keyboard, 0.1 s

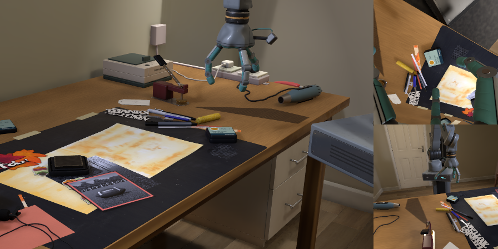R 135 363 1431, 0 100 -1, -62 0 -79, 130, tips 0 -111 126, 47 27 147, -47 27 147. Camera 525, 1 32 95, 100 -5 0

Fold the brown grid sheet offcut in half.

> d6 f5 w22 q2
